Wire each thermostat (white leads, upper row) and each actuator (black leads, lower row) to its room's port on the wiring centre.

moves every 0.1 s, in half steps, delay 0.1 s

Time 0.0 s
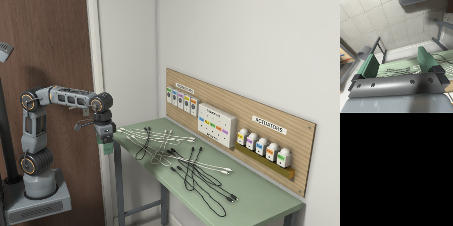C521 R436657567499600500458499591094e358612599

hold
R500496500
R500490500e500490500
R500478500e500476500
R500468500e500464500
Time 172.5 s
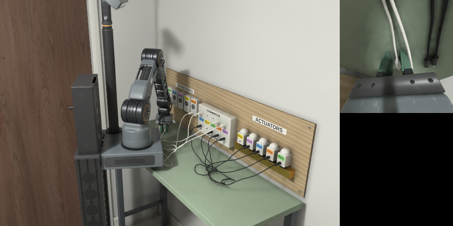C521 R494708724500600503402500519021e481584682

hold
hold
hold
R500490500
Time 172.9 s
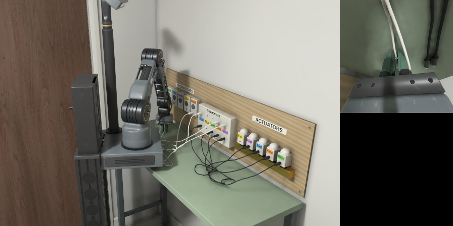C521 R494708724500600503402500519011e481584682

R500470498
R500444498
R500422498
R500404498
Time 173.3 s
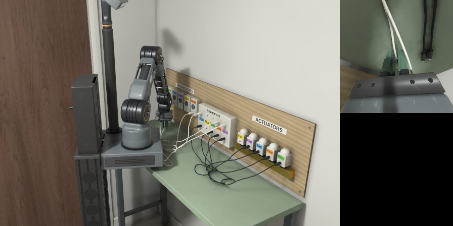C521 R494700724500600503402500519011e480581679

R500392498
R500384498498504500500
R500384498498514500500
R500406498500530500500
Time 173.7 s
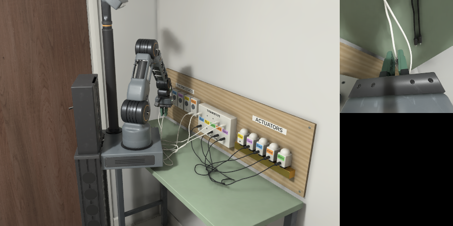C521 R494677724500600503402500521011e475570666

R497442497500550500500
R497472495500562500500
R497484495500566500500
R499488496500564500500
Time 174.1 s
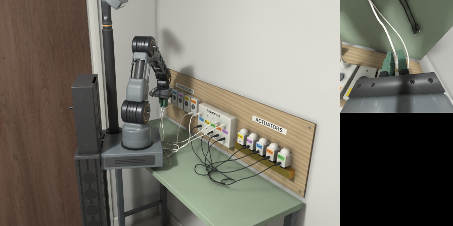C521 R493666723502600502416500554011e472565657

R506496501500562500500
R521510509500552500500
R538528520500534500500
R541534523500516500500
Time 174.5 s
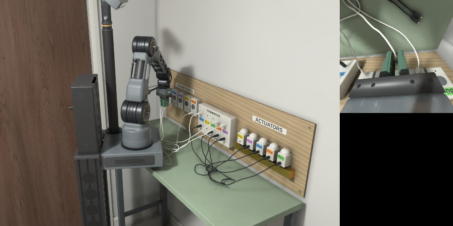C521 R497667725503600501446501584011e474567660

R531528519
R517516510
R507506504500500500500
hold
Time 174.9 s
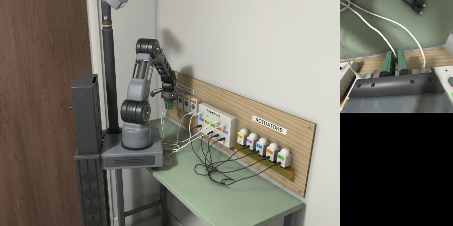C521 R501671727503600501448501585011e477569664

R500500500
hold
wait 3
R515498509
R529498518
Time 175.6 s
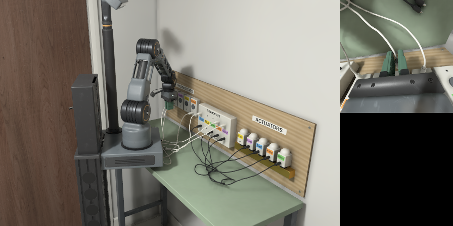C521 R502671728503600501448501585011e477569664

R531500519
R524502515
R516500508503500495500
R512500507504500493500
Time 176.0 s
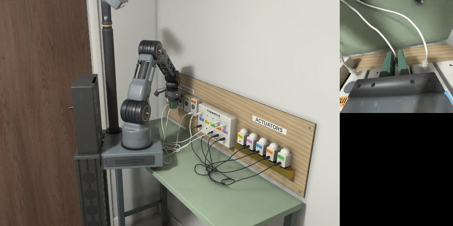C521 R508671731503600501448501585011e480572667

R508500506506500492500
R508500506506500490500
R508498506507500488500
R508498506507500488500
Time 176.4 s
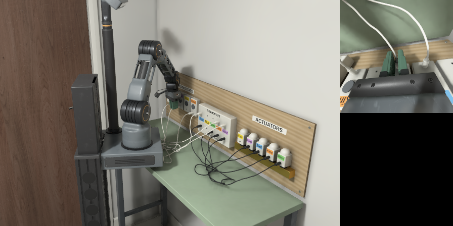C521 R509672732508600504448501585011e479572667

R510496508510500489500
R515498509508500490500
R519498512
R522498513503500495500
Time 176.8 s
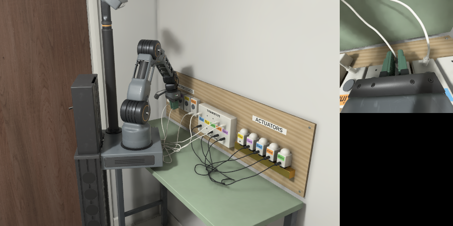C521 R510672732514599508448501585011e478571666

R520498514
hold
R515498511
hold
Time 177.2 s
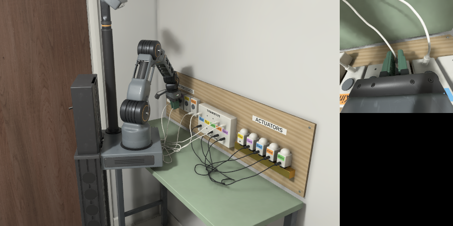C521 R511672733514599507448501586011e479572667

R515498509
R505498503
R498498499
R495498497
R495498497
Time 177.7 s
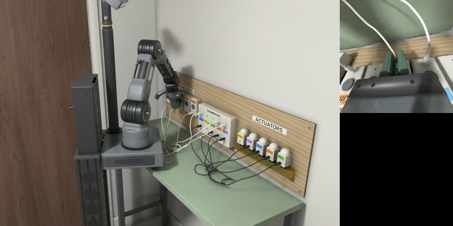C521 R511672733515598509448500585011e478571666

hold
hold
R495498497500500500515
hold
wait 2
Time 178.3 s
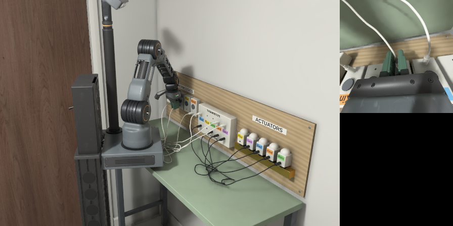C521 R511672733516598509448500585013e478571666

R500500498
R502500500
hold
hold
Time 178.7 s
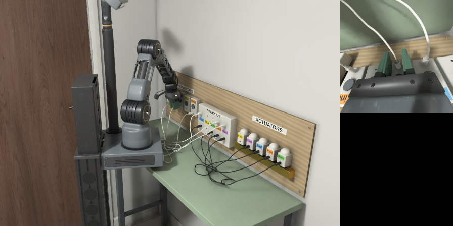C521 R510672733516598509448500585026e478571666

hold
R488484493500500500496
R473466484
R452452471500498500500
R434454465499490502500
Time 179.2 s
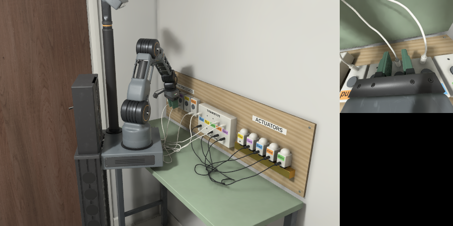C521 R507668731516598509448500585026e476569663

R424480475495468505500
R428510491493446506500
R437532505492434508500
R447538511492432508500
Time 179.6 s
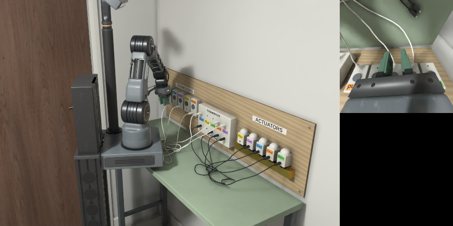C521 R493664726511599510431501572022e470564655

R452540514491432506500
R454544513491434504500
R458560512490438502500
R465576509492448502500
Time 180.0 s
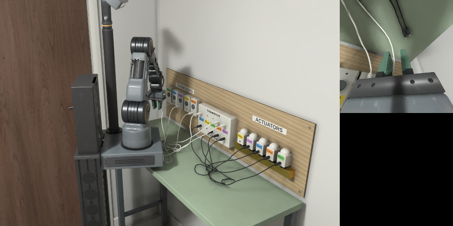C521 R483672729503600506405500532022e469567662

R481584505494468501500
R492580502498486500500
R498560500
R500538500
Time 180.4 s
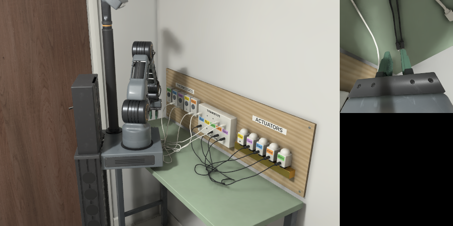C521 R478689730500600502400500506022e470575674

R500518500
hold
hold
hold
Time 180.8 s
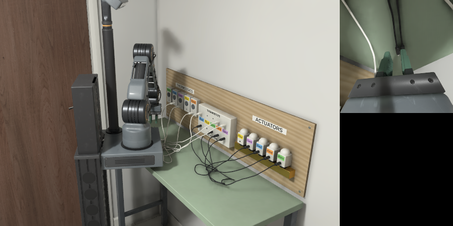C521 R478694730501600503400500506022e470577677

hold
R503518487
R506538476500502500500
R508552473
R505556478500502500500
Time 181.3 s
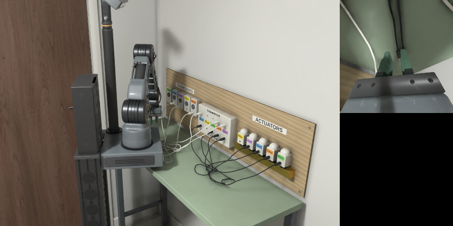C521 R478699727500600503400500507022e471579679

R495546487
R487530499
R486512512
R493504520
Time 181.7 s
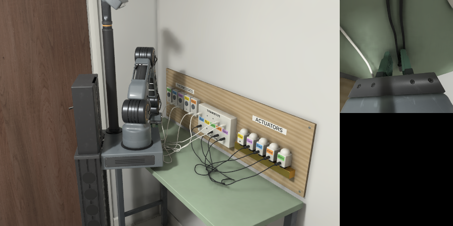C521 R477707725501600503400500507022e471583683

R502504524
R510502522
R510502516
hold
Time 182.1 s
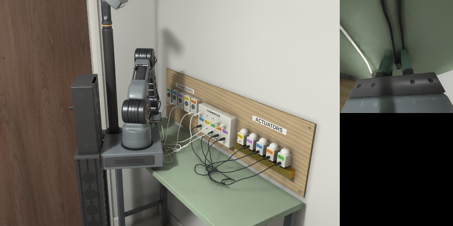C521 R477707729500600502400500507022e471584685

hold
hold
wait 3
R500502502500502500478
hold
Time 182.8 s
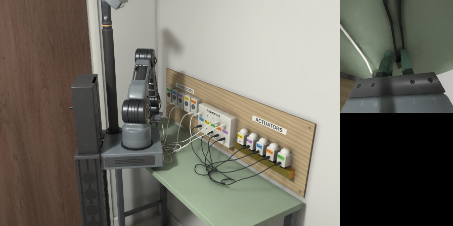C521 R478707730500600502400500507022e472585685

hold
hold
hold
hold
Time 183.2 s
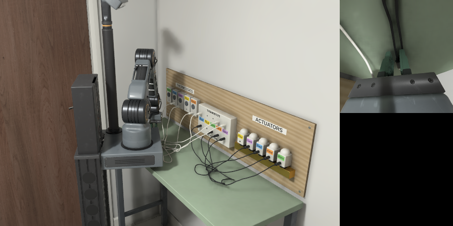C521 R478707730500600502400500508013e472585685

hold
hold
R502490500
R501468498
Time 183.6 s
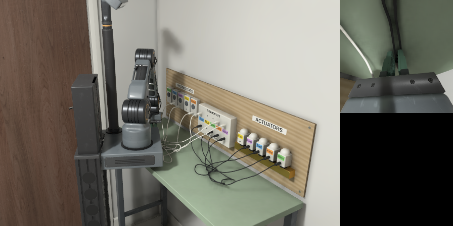C521 R478707730500600502400500508011e472585685

R501438498
R501412496
R502392493
R507382488500504502500
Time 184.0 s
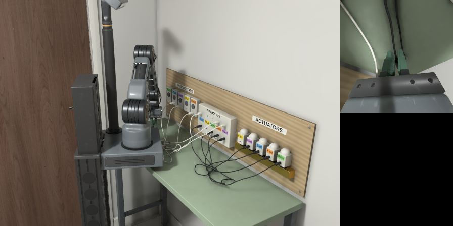C521 R478693729500600503400500508011e470575674

R512376481500506502500
R517374475500508502500
R526378463499514502500
R538390445499522504500
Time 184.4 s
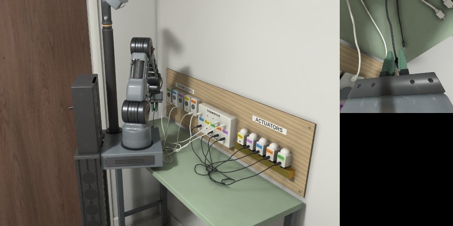C521 R480671726499600504401499512011e469566660

R551416424501528506500
R563448406502536508500
R573476396502540508500
R579492394502542508500
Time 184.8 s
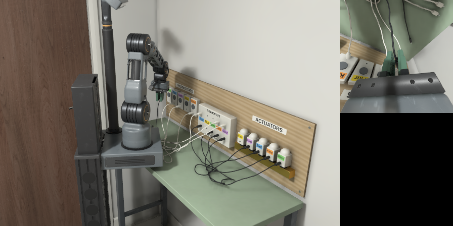C521 R490653712496600505405495531011e467560640

R583498395504542507500
R586502397504542507500
R591504399504542507500
R591506401505542505500
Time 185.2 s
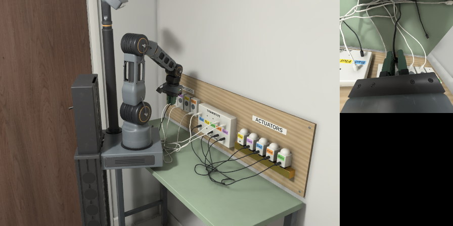C521 R508652688492599511421487560011e464559628

R587520402505540505500
R575544403505538503500
R558574416505532503500
R536600436502522501500
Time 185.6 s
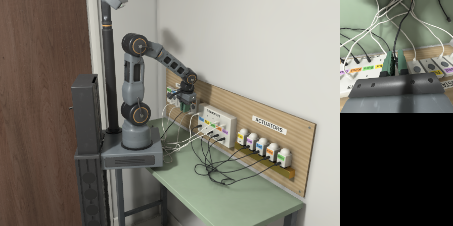C521 R523656671492598517439481577011e466559629

R530606464500514502500
R537592493500508500500
R539566509
R532542513500502498500
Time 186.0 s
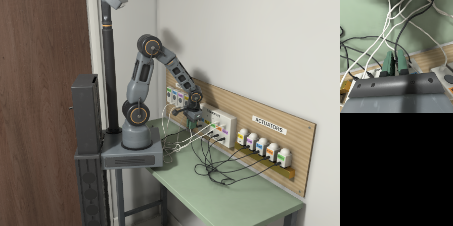C521 R531675662492598520449479583011e483562634

R519522510
hold
R502502501
hold
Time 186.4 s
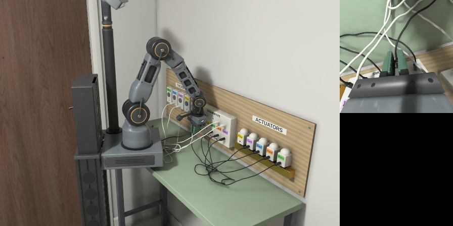C521 R535681664493598520449479584011e490564637

hold
hold
hold
hold
R517500510
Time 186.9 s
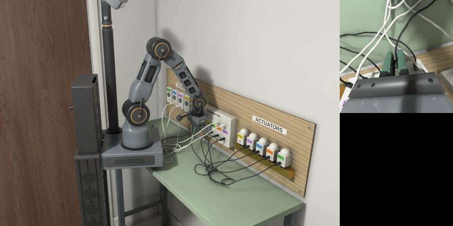C521 R535681664493598520449479584011e491564637

R531500519
R533500519
R524500515
R515498509503502495500
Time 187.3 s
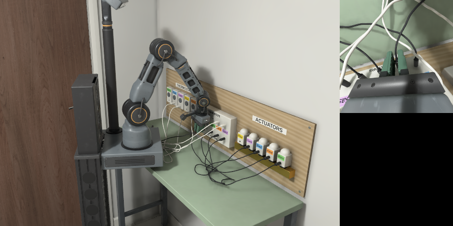C521 R541681668493598520449479584011e494566639

R507500504504502493500
R505500503506502490500
R507498504506502490500
hold
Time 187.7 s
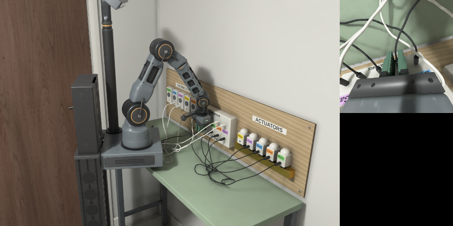C521 R542681668497597522449479584011e494566639

hold
R507498504505500495500
R512498507506502490500
R519498512506502490500
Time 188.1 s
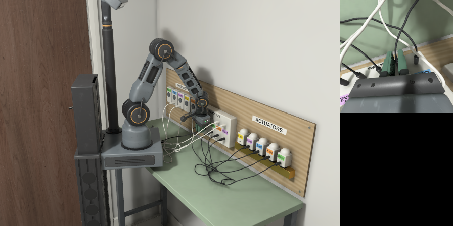C521 R542682669500597524449479584011e494566639

R524496515
hold
hold
R515498509
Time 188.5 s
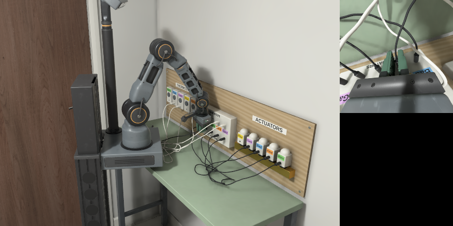C521 R544681670502597525449479584012e494566639

hold
R512498507
R505498503
R498498499
R495498497501500498500
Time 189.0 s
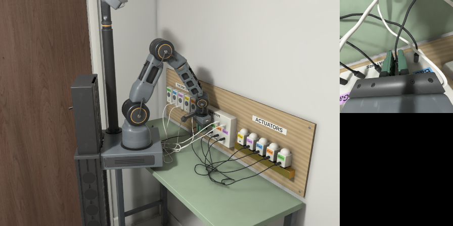C521 R544681670502597525449479584011e494566639

hold
hold
R495498497500500500515
hold
hold
